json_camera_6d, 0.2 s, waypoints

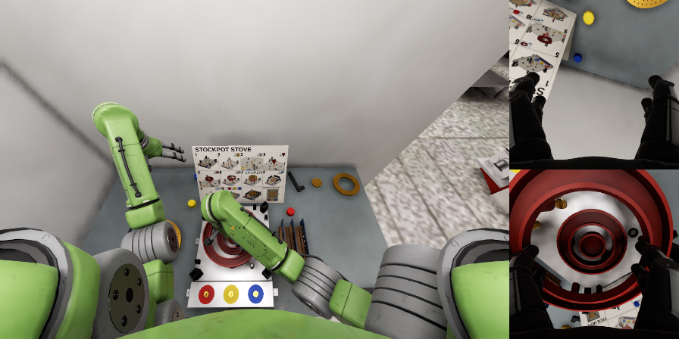R -93 242 676, 1 57 82, -79 -50 35, 126, tips 18 -82 142, 18 65 149, -18 65 147, -18 -81 142. L -350 -30 652, -9 33 94, -94 27 -19, 126, tips 18 81 143, 18 -81 143, -18 -81 143, -18 81 142. Base. Head 0 55. Camera 834, 0 -57 -82
{"right": {"position": [-0.093, 0.242, 0.676], "rotation": [-0.608, 0.655, -0.448, -0.794, -0.498, 0.349], "gripper": 0.126, "thumb": [0.018, -0.082, 0.142], "index": [0.018, 0.065, 0.149], "middle": [-0.018, 0.065, 0.147], "ring": [-0.018, -0.081, 0.142]}, "left": {"position": [-0.350, -0.030, 0.652], "rotation": [0.319, 0.902, -0.290, -0.944, 0.273, -0.187], "gripper": 0.126, "thumb": [0.018, 0.081, 0.143], "index": [0.018, -0.081, 0.143], "middle": [-0.018, -0.081, 0.143], "ring": [-0.018, 0.081, 0.142]}, "base": [0.000, 0.000, 0.000], "head": [0.001, 0.961]}

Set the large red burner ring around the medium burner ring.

{"right": {"position": [-0.090, 0.240, 0.674], "rotation": [-0.608, 0.655, -0.449, -0.794, -0.496, 0.352], "gripper": 0.126, "thumb": [0.020, -0.110, 0.120], "index": [0.018, 0.098, 0.132], "middle": [-0.018, 0.097, 0.132], "ring": [-0.018, -0.102, 0.128]}, "left": {"position": [-0.350, -0.030, 0.651], "rotation": [0.318, 0.903, -0.290, -0.944, 0.272, -0.188], "gripper": 0.126, "thumb": [0.018, 0.081, 0.143], "index": [0.018, -0.081, 0.143], "middle": [-0.018, -0.082, 0.142], "ring": [-0.018, 0.081, 0.142]}, "base": [0.000, 0.000, 0.000], "head": [0.001, 0.961]}
